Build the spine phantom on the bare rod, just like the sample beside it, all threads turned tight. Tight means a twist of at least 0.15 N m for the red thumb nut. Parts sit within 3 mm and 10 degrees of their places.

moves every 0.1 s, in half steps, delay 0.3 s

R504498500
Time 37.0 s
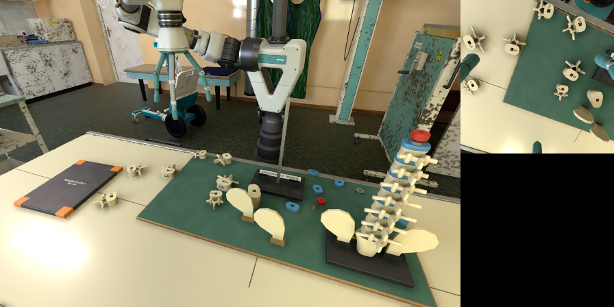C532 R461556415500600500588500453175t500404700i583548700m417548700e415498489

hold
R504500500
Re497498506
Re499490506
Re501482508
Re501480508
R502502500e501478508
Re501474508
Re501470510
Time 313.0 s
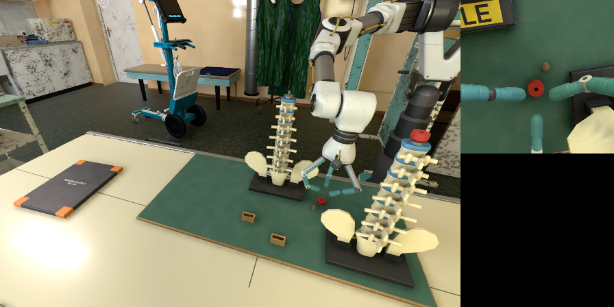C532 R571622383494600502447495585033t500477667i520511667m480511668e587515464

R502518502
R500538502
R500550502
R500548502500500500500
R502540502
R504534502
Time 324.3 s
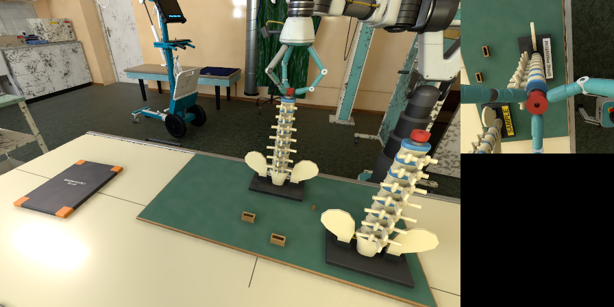C532 R540551406500600500569500572028t500480667i517510667m482511667e577487488

R504496502500342500500
R504496502500342500500
R502498502500342500500
R502498500500342500500
R504498500500342500500
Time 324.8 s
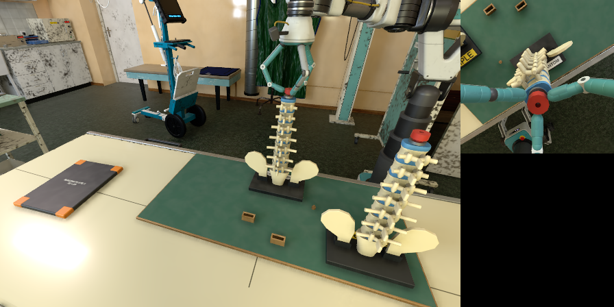C532 R540551406500600500458500591029t500479668i518510667m482511667e577487488

R504496502500342500500
R504496502500342500500e502500496
R504496502498342500500
R504496502500346500500
R504496500500372500500
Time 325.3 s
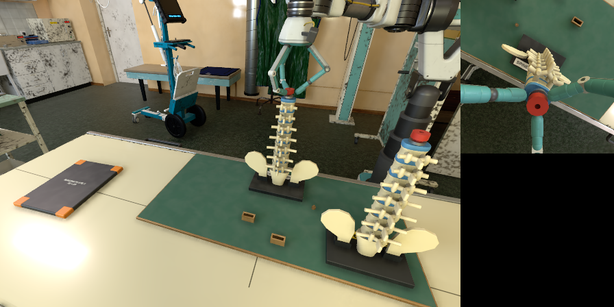C532 R540551406500600500401500515029t500479668i518510667m482511667e577488487

R504496500500404500500t500503500i498499501m502499501
R504498500500440500500t500505500i496498501m504498501
Rt500505500m504498500
R504498502500506500500t500501500i495497500m505497500
R504498502500542500500t500501499i499499499m501499499
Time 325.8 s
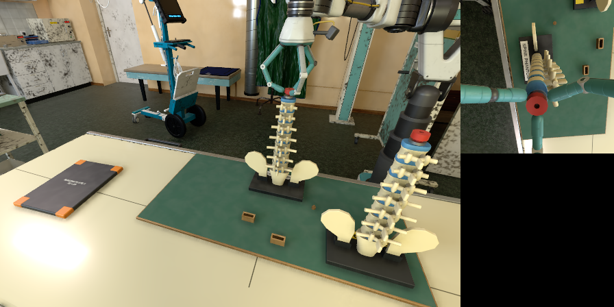C532 R540551406500600500423500437025t500481668i516510668m483510668e577488487

R504498502500586500500t500504497i496497497m505497497
R504498502500622500500t500508496i492496495m508495495
R504496502500646500500t500507497i493497496m507495496e501500494
R504496502500656500500i492497496m507494496
R504496502500660500500t500507497i491496496m508494496
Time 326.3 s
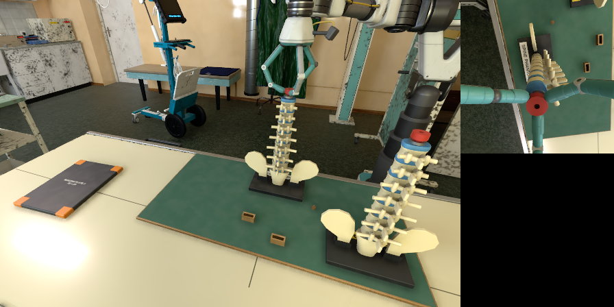C532 R540551406500600500407501464021t500483667i515508667m485510667e577488487

R504496502500660502500t500507496i490495495m509493495
R504496502500660502500t500508496
R504496502500660502500e502494498
R506496503500660500500
R506496503500660500500t500507496
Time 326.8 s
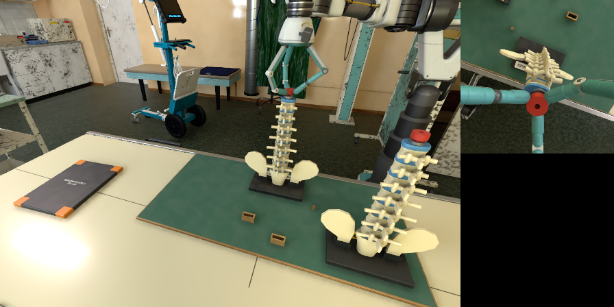C532 R540551406500600500425500566021t500484667i514508667m485509667e577488488

R506496503500660500500
R506496503500660500500
R506496501500660502500
R506496501500660502500
R506496501500660502500
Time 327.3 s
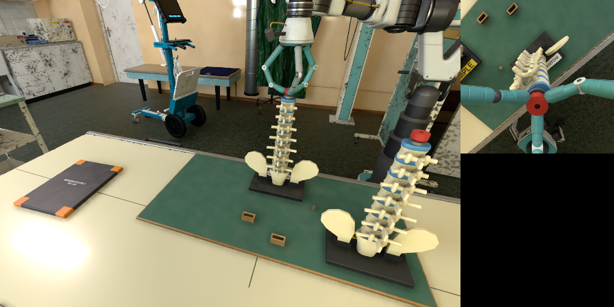C532 R540551406500600500526500597021t500484667i515508667m485509667e577487488

R506496501500662500500
R506496501500662500500e503496494
R506496501500660500500
R504496500500660502500
R504496500500660502500
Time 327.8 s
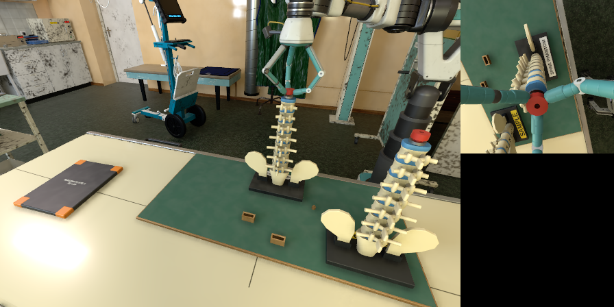C532 R540552406500600500598500519021t500483667i514508667m485509667e577487488

R504496500500660500500
R504496500500660500500
R504496500500660500500
R504496500500656500500
R504496500500634500500
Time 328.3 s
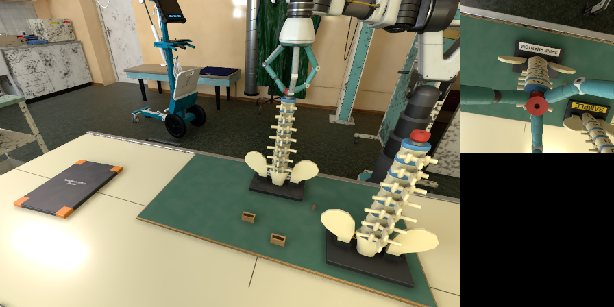C532 R540552406500600500561500421021t500483667i514508667m485509667e577486488

R504496500500604500500
R504496500500564500500
Rt500505498i493497496m506496496
hold
Rt500506498i492497496m507496496
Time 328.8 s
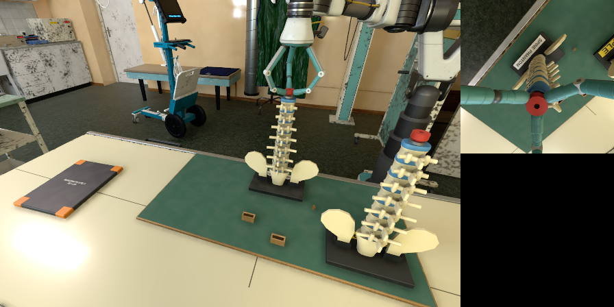C532 R540552406500600500479500402021t500483667i514508667m485508667e577487488

Ri493497496
hold
Rt500503498i496498498m504498498
R504496502500496500500t500500499i500499500m500499500
R504496502500482500500t500499500i501500500m499500500
R504496502500462500500t500498500i501501500m499501500
R504498502500430500500t500498500i502501500m498502500e501496490
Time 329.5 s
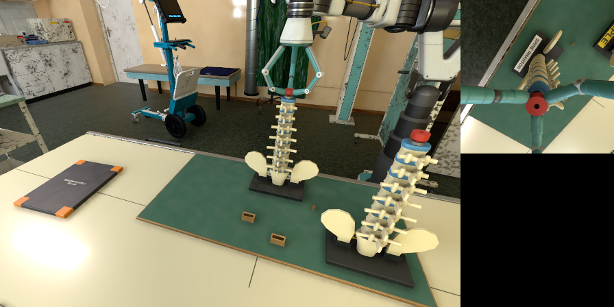C532 R540551406500600500475500403021t500483667i514508667m485508667e577487488

R504498502500394500500t500497500i502502500
R504498502500364500500t500499500i502501500
R504496502500348500500t500499500i502501500
R504498502500342502500
R504498502500342502500
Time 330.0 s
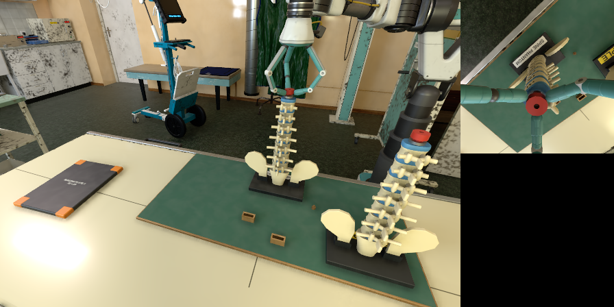C532 R540552406500600500516500401028t500479667i517510668m482510668e577486488

R504498500500340502500
R504496502500340500500
R504496502500340500500
R504496502500342500500e501498492
R504496500500342500500
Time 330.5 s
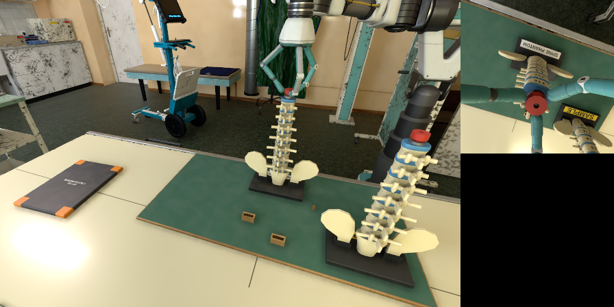C532 R540552406500600500595500469029t500479667i518510668m482510668e577487488

R504496500500340500500
R504496500500340500500
R502498502500340500500
R502498502498340500500
R504498502498340500500
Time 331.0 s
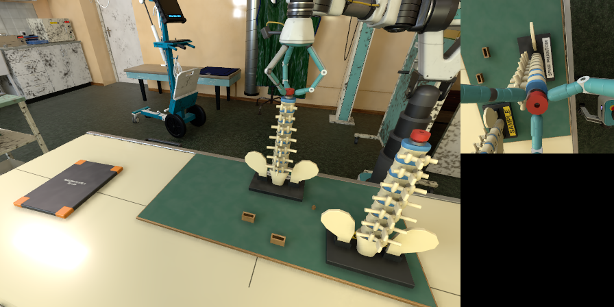C532 R540552406500600500571500571029t500479667i518510668m482510668e577487487

R504496502498342500500
R504496502500342500500
R504496502500342502500e501500494
R504496500500340500500
R504496500500340500500
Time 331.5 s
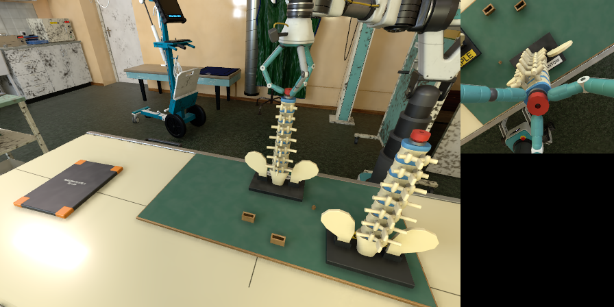C532 R540552406500600500469500595029t500479667i518510668m482510668e577488488

R504496502500340500500
R504498502500340500500
R504498502500340500500
R504496502500358500500
R504496500500388500500
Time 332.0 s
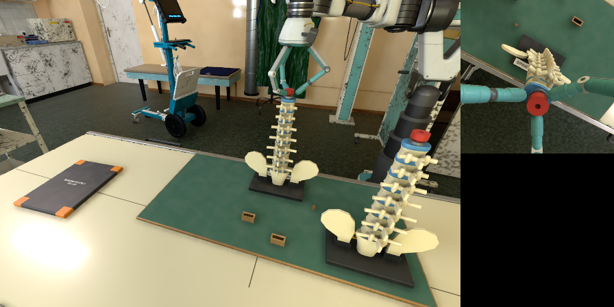C532 R540552406500600500401500515029t500479667i518510668m482510668e577488488

R504496502500424500500t500505500i495497500m505498500
R504498502500454500500
R504498502500488500500t500505500m505497500e502494496
R504498500500522500500t500501499i498499498m502499498
R504496500500564500500t500504497i495497496m506497496
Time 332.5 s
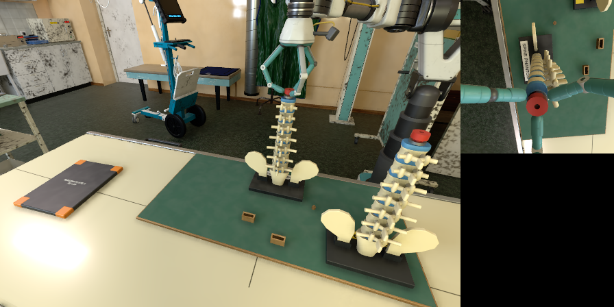C532 R540552406500600500423500437025t500481667i516509668m483510668e577488488

R504498500500604500500t500507495i491495494m509495494
R504496502500636500500t500508496i490495495m510493494
R504496502500652500500
R504494502500658500500t500506497
R504496502500660502500
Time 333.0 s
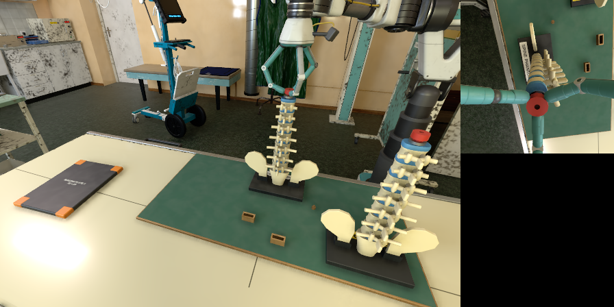C532 R540552406500600500407501464021t500484666i515507667m485509667e577487487

R504496502500660502500
R504496502500660502500
R504496502500660500500e502498496
R504496502500660500500i489497495
R506496503500660500500
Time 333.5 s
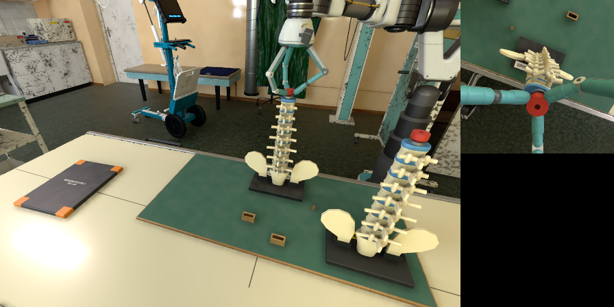C532 R540552406500600500425500566020t500484666i515507667m485509667e577488488

R506496501500660502500
R506496503500660502500
R506496501500662502500
R506496501500662500500
R506496501500660500500e503500494
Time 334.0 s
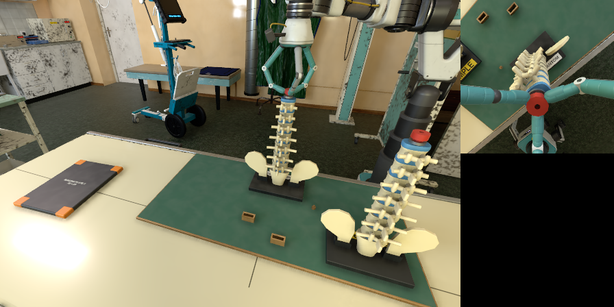C532 R540552406500600500526500597020t500484666i515508667m486509667e577487488

R506496501500660500500
R506494501500660502500
R504496500500660502500
R504496500500660500500
R504496500500660500500e503498492
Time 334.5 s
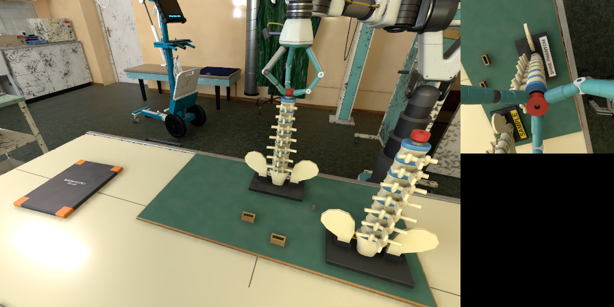C532 R540552406500600500598500520020t500484666i515508667m486509667e577487488

R504496500500660500500
R504496500500660500500
R504496500500660500500
R504496500500646500500
R504496500500620500500
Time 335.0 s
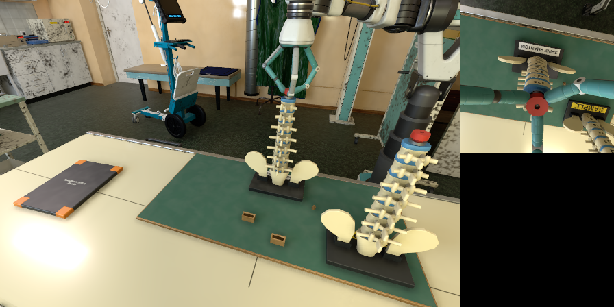C532 R540552406500600500561500421020t500483666i514508667m486509667e577486488

R504496500500584500500
hold
R504496502500520500500
hold
hold
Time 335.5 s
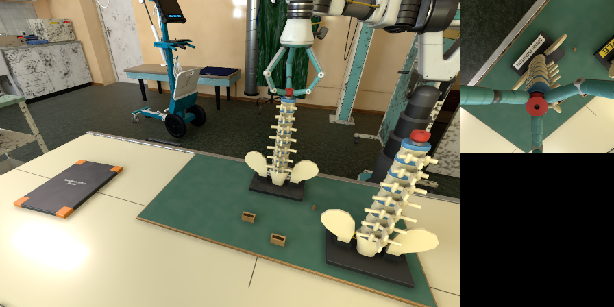C532 R540552406500600500480500402020t500483666i514508667m485508667e577487488

hold
R504496500500498500500t500505498i492498497m506496497
R504496500500490500500t500502499i497499499m502498499
R504496500500472500500t500499500i501500500m499500500
R504496502500448500500t500499500i501501500m499501500
R504496502500410500500t500498500i502501500m499501500
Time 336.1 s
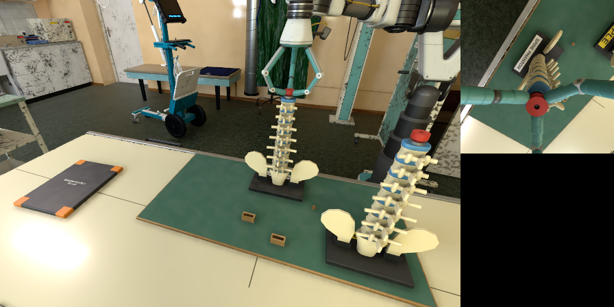C532 R540552406500600500476500403021t500483667i514508667m485509667e577487488

R504496502500378500500e501500492
R504496502500356500500
R504496502500346500500i502501500m499501500
R504496502500342502500t500499500
R504496502500340502500
